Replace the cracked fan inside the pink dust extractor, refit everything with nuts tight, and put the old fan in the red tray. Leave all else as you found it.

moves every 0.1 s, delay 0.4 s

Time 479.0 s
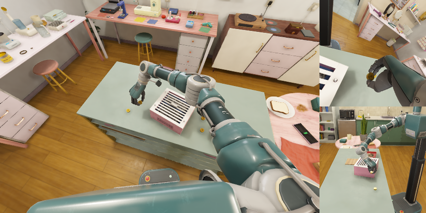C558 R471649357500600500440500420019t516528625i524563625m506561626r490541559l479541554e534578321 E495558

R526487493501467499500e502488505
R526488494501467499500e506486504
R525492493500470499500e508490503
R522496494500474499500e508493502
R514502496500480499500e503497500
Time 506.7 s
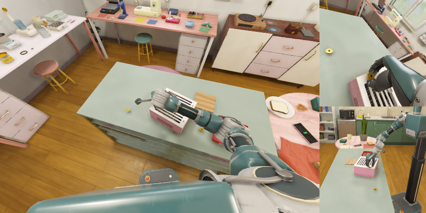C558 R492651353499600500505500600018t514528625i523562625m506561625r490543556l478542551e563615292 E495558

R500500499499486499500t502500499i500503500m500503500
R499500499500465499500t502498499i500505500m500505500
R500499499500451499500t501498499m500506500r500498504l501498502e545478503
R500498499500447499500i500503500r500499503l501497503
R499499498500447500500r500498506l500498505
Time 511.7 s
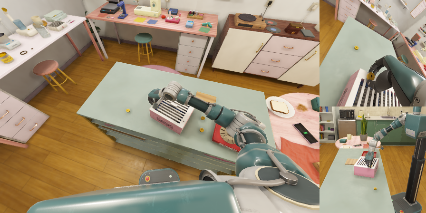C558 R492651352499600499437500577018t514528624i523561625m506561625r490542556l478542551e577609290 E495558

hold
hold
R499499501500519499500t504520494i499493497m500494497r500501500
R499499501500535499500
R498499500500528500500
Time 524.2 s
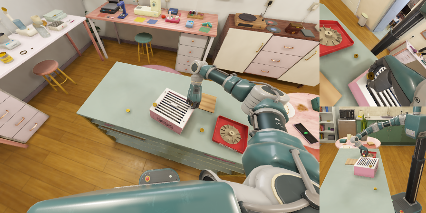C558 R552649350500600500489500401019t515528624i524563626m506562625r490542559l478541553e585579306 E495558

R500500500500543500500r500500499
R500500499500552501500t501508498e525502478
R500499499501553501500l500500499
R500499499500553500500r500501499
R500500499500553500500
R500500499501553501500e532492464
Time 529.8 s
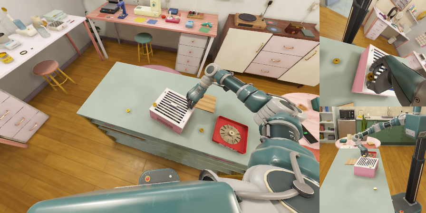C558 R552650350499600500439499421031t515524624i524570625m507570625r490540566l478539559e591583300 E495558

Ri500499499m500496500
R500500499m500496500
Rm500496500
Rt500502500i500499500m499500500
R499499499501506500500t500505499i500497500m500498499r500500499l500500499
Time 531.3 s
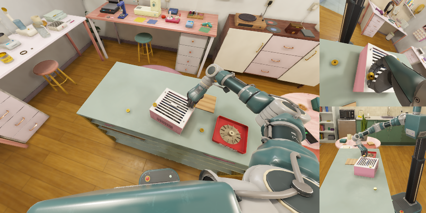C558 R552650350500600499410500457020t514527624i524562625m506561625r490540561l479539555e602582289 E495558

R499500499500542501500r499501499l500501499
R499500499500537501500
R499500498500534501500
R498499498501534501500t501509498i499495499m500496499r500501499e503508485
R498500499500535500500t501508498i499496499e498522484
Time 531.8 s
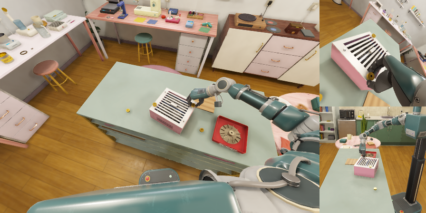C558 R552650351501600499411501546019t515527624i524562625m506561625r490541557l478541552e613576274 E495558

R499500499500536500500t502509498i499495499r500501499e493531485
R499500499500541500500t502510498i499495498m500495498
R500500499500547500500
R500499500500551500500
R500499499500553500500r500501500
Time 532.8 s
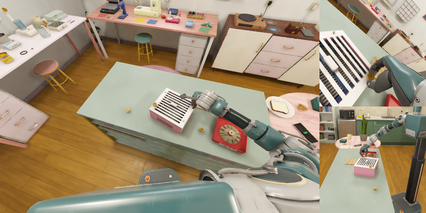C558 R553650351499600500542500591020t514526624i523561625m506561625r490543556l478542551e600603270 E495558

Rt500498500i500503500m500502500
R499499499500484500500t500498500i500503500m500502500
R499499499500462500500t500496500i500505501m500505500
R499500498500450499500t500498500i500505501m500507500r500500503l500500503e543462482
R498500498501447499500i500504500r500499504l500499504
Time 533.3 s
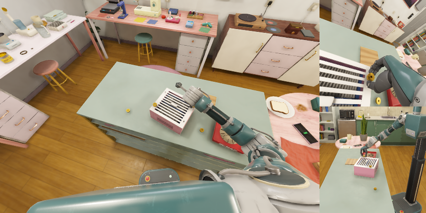C558 R553650351500600500576500565022t515525624i523562625m506562625r490542556l478542551e592609274 E495558

R497499499501446500500t501502500r500498507l501497504
R497499498500446500500l501498504e527456495
R497498499500452500500i500501500r500499505l501499504e520456505
R498498499501460501500r500500502e513461510
R499499499501465501500r500500502e507469512
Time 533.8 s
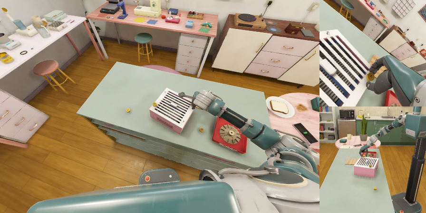C558 R553650351501600500513500599033t514522624i523569625m506570625r490541560l478541554e609591267 E495558

R501499499500467500500l500500501
R501498499500468500500
R499499499500468500500
R498500499501465500500
R497499499500460500500
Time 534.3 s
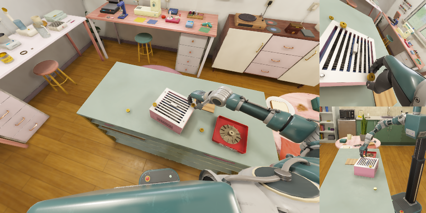C558 R552650350501600500439501579031t515523624i523570625m506570625r490540566l479539559e615574272 E495558

R498499498500455500500
R498499498500451500500e478511530
R498499498500448500500
R499498499500447500500
R499500498500447499500
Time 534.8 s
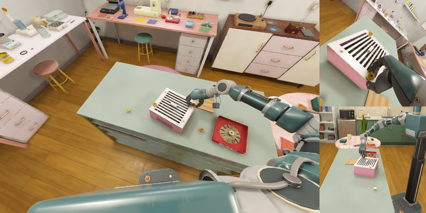C558 R552650350501600499403501525032t515523624i523570625m506570625r490540566l479539560e609579280 E495558

R500500498501447499500e468498537
R500500498501447499500t500503500i500498500m500496500
R501499499501447498500t500505500i500496500m500495500
R500499498500451498500t500505500m500495500e476494521
R500499499500470498500t500504500i500496500m500495500
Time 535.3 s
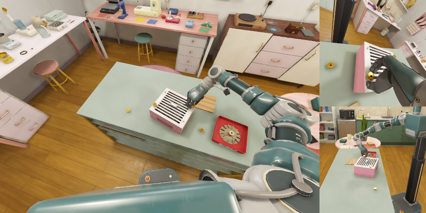C558 R552650350499600500418499443032t515523624i523570625m506570625r490540566l479539560e597582294 E495558

R500500499500489499500t500499500i500496500m500495500
Ri500496500m500495500
Rt500505499i500500499m500499499
R500500499501500499500t500511497i500500499m500498498r500500498l500500498
Rt500512497i500499499r500500497l501500497
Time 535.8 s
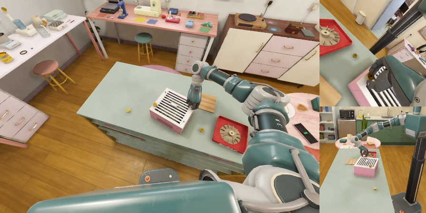C558 R553649350499600500487500401022t516527625i523566625m506564625r490540566l479539560e586579306 E495558

Rt500509498m500497499r500500497
R499499498500505500500m500496498r500500497l501501497
R499499498500524500500r500500497
R499500498500542500500t501510498i499497500m500495499r500500497l500500498
R499500499500551500500t502511497i499496499m500496499r500500497l500500498
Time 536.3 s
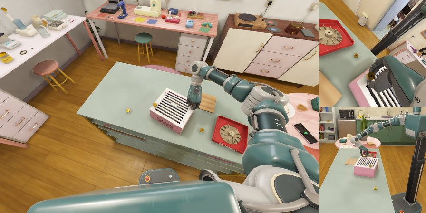C558 R553650350500600500489500401020t515529624i524564625m506563625r490540564l479539557e586579306 E495558

R499500499500553501500t504511497l500500498e529501473
R499500498500554501500r500501497l500501498
R499499498500554501500t505510498i499496499l500501498
R499499498500554501500
R498499498500553501500r499501499l500501499e527490466
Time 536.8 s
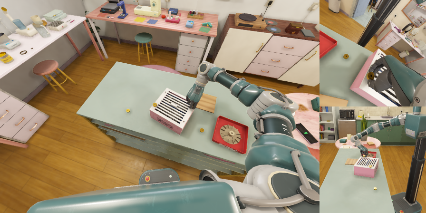C558 R552650350501600500434501425018t513530624i524564625m507561625r490540559l479540554e595581297 E495558

R498499498500549501500
R498500498500546501500
R498500498500541501500r500502499
R497499498501536501500
R497500498501533501500
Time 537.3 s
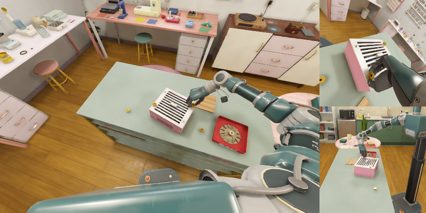C558 R552650350501600500401501512018t514530624i523564625m507562625r490541557l478541551e610577279 E495558

R497500498500532501500e503504489
R496500499500533501500t505510497i499495499e500516487
R496500499500534501500e497524487
R497499499500537500500e494526490
R497499500500543500500
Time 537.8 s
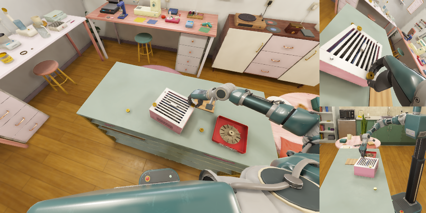C558 R553650351501600499428501569018t514530624i523565625m507562625r490543556l478542551e615573273 E495558

R497499500501549500500
R498499500501552500500
R498499501501554500500
R498499501500554500500e462539521
R498498501500548500500t503508498i500498499m500499499
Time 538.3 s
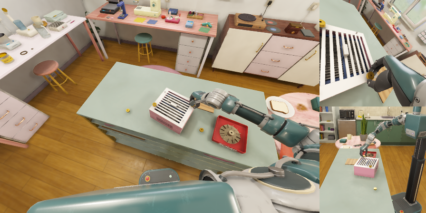C558 R553651351500600499495501600018t515529624i523564625m507561624r490543556l478542551e610588269 E495558

R498498501500528499500t501502500i500499500m499500500
R499499501500511499500t501500500i500501500m500501500
Rt501499500i500502500m500501500
R499498500501495500500t501499500i500503500m501502500
R498498500501475500500t501499499i500504500m500503500
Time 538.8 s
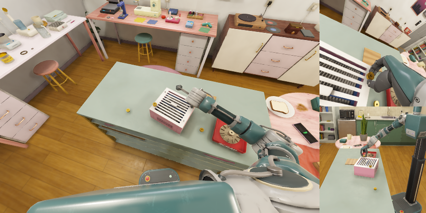C558 R553650350499600499575501566019t514528624i523564625m506561624r490543556l478542551e594605277 E495558

R498499500501456499500t501498499m500504500
R499499499501448499500e539460481
R499499498500446500500t500498500
R498498499500446500500
R497499499501448500500t500500501m500503500r500498502l500499501e521461495
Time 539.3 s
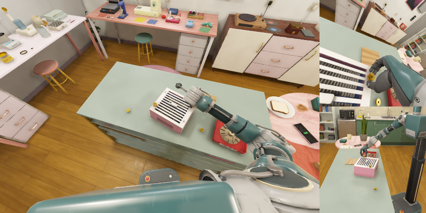C558 R553650351500600500561500579026t515525624i523567625m507564624r490543556l478542551e601599272 E495558

R497499499501456500500i500501501m500503501r500499504l500499503
R499498499501463501500r500497505l500499503
R499499499501466501500t500501500i501501500r500499506l501499505
R500499499501467500500m500501500r500500504
R499499499500468500500r500501503l500500503
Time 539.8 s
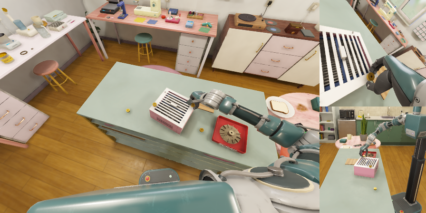C558 R552651351501600499478501598030t515522624i523568625m506567624r490542556l478541551e613583269 E495558

R498499499500467500500r500500502l500500502
R498499499500462500500r500500502
R498498499501457500500
R497499498501453500500r500500501l500500501
R498499498500449499500
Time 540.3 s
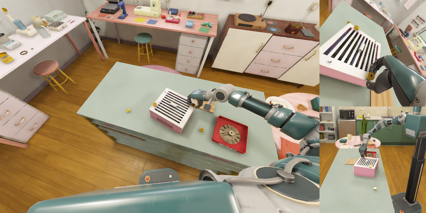C558 R553650351500600499421501561031t515523624i524570625m507570625r490541564l478540558e613577273 E495558

R499499498500447499500
R499499498500446499500
R499500498500446499500l501499500e468499538
R499500498500447499500
R500500499500447499500t500505500i500496500m500495500e470494530
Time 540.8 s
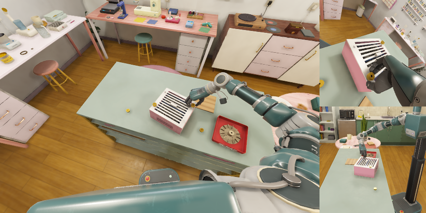C558 R552650350500600500402500481031t515523624i524570625m507570625r490541566l478540559e602584287 E495558

R501500498501446498500
R501499499501458498500t500505500i500496500m500495500
R500500499500478499500t500500499i500496500m500495500
R500500498500493499500t500499500i500496500m500495500
Ri499500500m500495500
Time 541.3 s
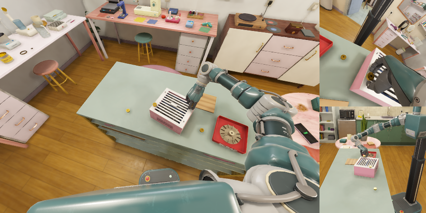C558 R552650350499600500461499408027t515526624i524567625m507567625r490541566l479539559e587582303 E495558

R500500499t500502500i499499500m500499500
Rt501508498i499498499m500498498r500500498l500501499
Rt501507498r500500497l500500497
R500500499500512500500i500497499m500497498r500500497
R499499499500533500500t500506499i500496499r500500497l501500497
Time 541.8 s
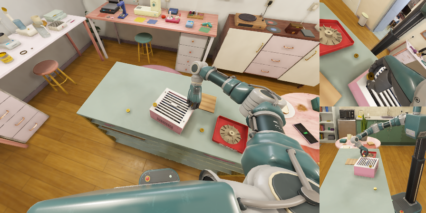C558 R553650350500600500489500401022t515526625i524564625m506561626r490541566l479539559e585582305 E495558

R499499499500548500500r500500497e521502482
R499500499500553500500t501507499m499495499r500500497l501501498
R499500499500554501500t502508498i499496499r500500497l500501498
R498499499500555501500t503509498m500494498l500500498
R498499499500555501500i499495499m500495498r500501497l500500498e533495463
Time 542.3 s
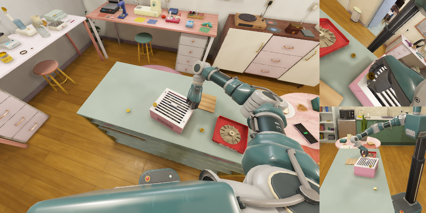C558 R553650350500600500460500409019t514528624i524563625m507562625r490540562l479539556e590583301 E495558

R499500499500554501500l500501498
R499500499501552501500t502510498
R499499499501549500500r499501499
R499500499500545500500
R498500499500540501500
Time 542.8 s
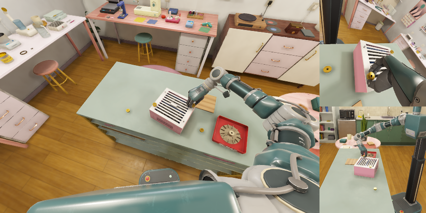C558 R552650350500600499401500484019t515529624i523563625m506561625r490541558l479540552e606581283 E495558

R498500499501536501500t502508498i499496499m500497499r500501499l500501499
R498500499501533501500t502509497i499495498m500496498
R498500499500534501500t502510497r500501499e501511486
R498499499500535501500e496525484
R499499499500537500500i500496499m500497499e491534484
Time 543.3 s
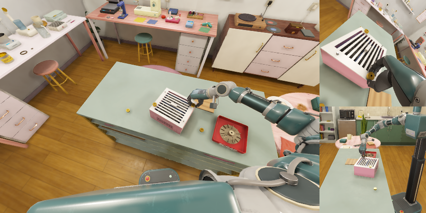C558 R553650351501600499421501562018t515529624i523563625m506561625r490542557l478541551e614576272 E495558

R499499499500543500500
R499499500500550500500
R499499500500554500500
R500499500500555500500
R500499500500555500500
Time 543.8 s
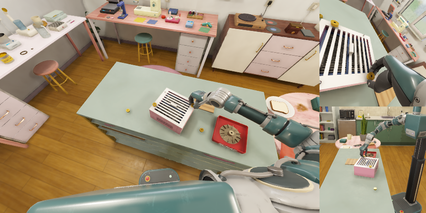C558 R552651351500600499474501597019t514528624i524562625m506561625r490543556l478542550e611588266 E495558

R500499500500552500500t502509498i499497499m500497499e458531523
R499499500499535499500t501504500i500499500m500499500
R499499500499515499500t501500500i500501500m500501500
Rt501500500i500502500m500502500
R500499499500499500500t502499500i500503500m500502500
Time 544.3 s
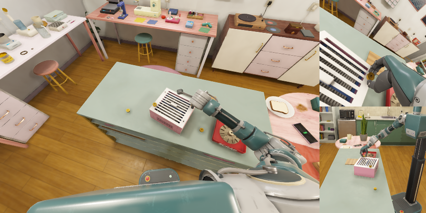C558 R553651351499600500565500576019t514528624i524562625m506561625r490543556l478542550e592609272 E495558

R499499499500481500500t502499499i500503500m500503500
R499499499500460499500t502498499i500504500m500504500
R499499498500449499500t501498499e545462482
R498499498500446500500
R497499499500445500500t500500501i500502500m500503500r500499502l500499501
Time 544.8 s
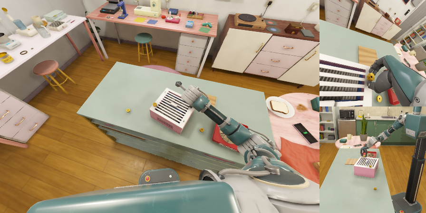C558 R553650351499600501578500563024t513524624i524564625m506563625r490543556l478542550e592609273 E495558

R497499499500446500500t500501501m500503500r500498506l501498505
R498498499500452500500i500502501r500499505l500498504e521457503
R498498499501459500500r500499503l500500504e515459510
R499499499501463501500m500501500r500500502l500499504e509465513
R500499498500466501500r500500502l501499504e504473514
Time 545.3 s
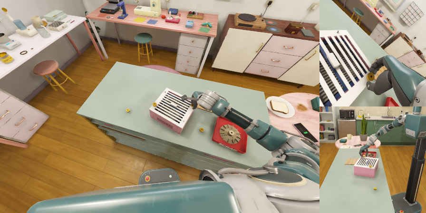C558 R552650351500600499496501600031t514522624i524568625m506568625r490542557l478541551e611589266 E495558

R501498499500467500500r500500502
R500499499501468500500t501500500r500500502
R498500499501465500500r500500502l500500501
R498499499500459500500r500500502
R497498499500454500500
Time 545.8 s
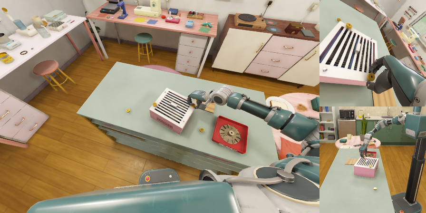C558 R552651350501600499431501573032t514523624i524570626m506570625r490541563l479539558e615574273 E495558

R497498499500450500500r500499501e478512531
R498499498500448499500
R499499498501446499500
R500500498500446499500
R500500498500446499500
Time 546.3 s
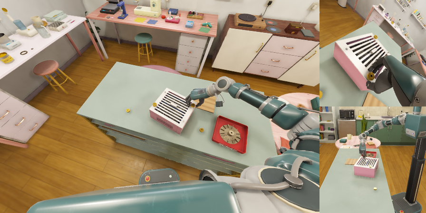C558 R552650350500600500401500517032t515523624i524570626m506570625r490541565l478539560e609578280 E495558

R500500498500446499500t500504500i500495500m500497500e467497532
R500500498501446498500t500505500i500494500m500495500
R501500499501452498500t500505500i500494499
R500500499500471498500t499500500i500494500m500495500
R500500499i500495500m500495500
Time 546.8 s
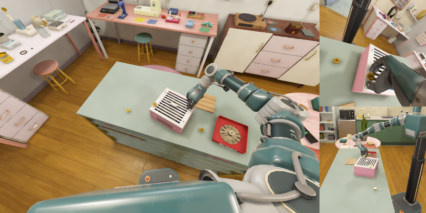C558 R552650350499600500438499421031t515523624i524570626m506570625r490540566l478539560e591581300 E495558

R500500499500498499500t500499500i499500500m500495500
R500500499i500501499m500495500
Rt501504499i500496499m500499499
Rt501509498i500493498m500498498r500501498l501500498
R500500500500507500500t501511498i499492499m499496498r500500497
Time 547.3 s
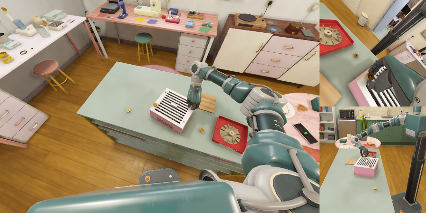C558 R553650350500600500489500401021t515526625i524562626m506562625r490540566l478539560e585581306 E495558

R500500499500527500500t501508499i499494499r500500497l501500497
R499500499501545500500i498493498r500500497e521502483
R499500499500553500500t502508498r500500497l501500497
R499500499500555501500t502510497r500500497
R499500500500555501500t503511497i499492498m500495498r500500497l500500498
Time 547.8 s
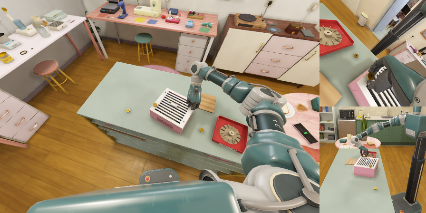C558 R553650350500600500486500401019t515528624i524562626m506561625r490540564l479539558e585581306 E495558

R499500499500555501500r500501497l500500498e533495464
R499500499500555500500l500501498
R499500499500554500500m500496498r500501498
R499500499501550501500
R499500499501546501500r499501499l500501499
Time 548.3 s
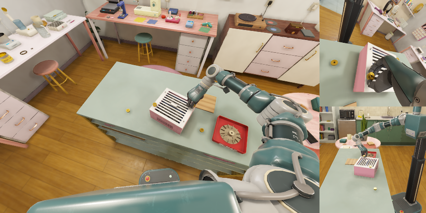C558 R552650350500600500409500459018t514528624i524561626m506561625r490540559l479539554e602581289 E495558

R499500499500541501500
R499500499500535501500
R499500498500531501500m500497499r500501499l500501499
R499500498500531500500t502508499i498493498m500499500
R499500498500532500500t502509498m500498499r500501499
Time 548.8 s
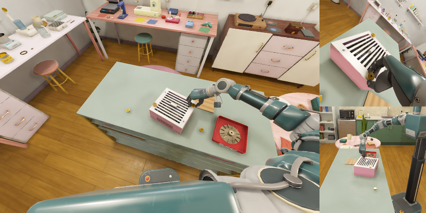C558 R552651351501600499409501541018t515528624i524561626m506560625r490541557l479540552e612576276 E495558

R498500499500533500500t502511497i498492497m500497499
R499500499500534500500
R499500499500540500500t503511497
R499500499500547500500
R499499500500552500500
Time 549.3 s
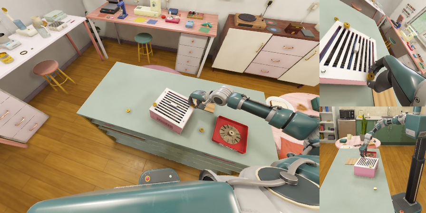C558 R553651351500600499449501586019t514527624i524561626m506561625r490542556l478542551e615574271 E495558

R499499500500555500500e472535519
R500499499500555500500
R499499499499554500500t504510498i499493498
R499499499499538500500t502504499i500497499m500499499
R499499499499517499500t500499500i500501500m500501500
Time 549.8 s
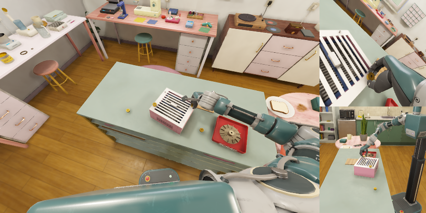C558 R553651351499600500533500594018t513527624i524561625m506561625r490543556l478542551e606591275 E495558

Ri500502500m500501500
Rt501499500i500502500m500502500
R498499500500483500500t501498500i500503500m500503500e515488495
R498499500500461500500t501496500i500505500m500505500
R500498499500448499500t501497500i500507500m500506500r500497503l500499501
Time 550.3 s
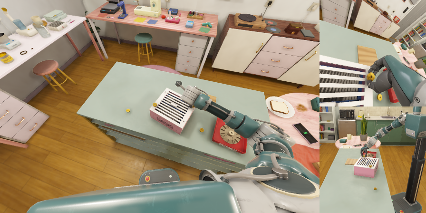C558 R553651350500600500583500556021t513525624i524561626m506561625r490543556l478542551e595601281 E495558

R499498498500445499500t501500500r500498506l501498505
R498498498500446500500t501502500r500499505l500498504
R497500498500447500500r500500503l501498504e524462486
R498499499501453501500m500501500r500500502l500499504
R499499499501460501500r500500502
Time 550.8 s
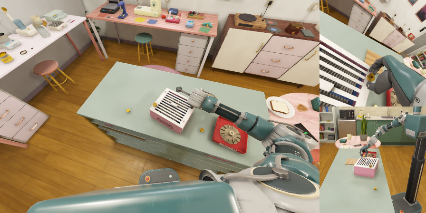C558 R553650351501600500541500591031t514522624i524568625m506568625r490541557l478541552e608589274 E495558

R499499498501465500500r500500502l500501503
R499499499501467500500r500500502
R500499499500469500500r500500502l501500501
R500499500500470500500r500500502
R498499499501469500500
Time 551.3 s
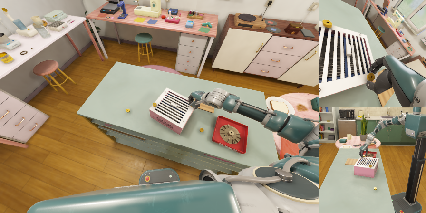C558 R552651351500600499464501593031t515524624i524570625m506570625r490540563l478539558e614576271 E495558

R498499498501465500500
R498499498500460500500
R498499499500456500500e483512525
R498499499500451500500
R498499498500447499500
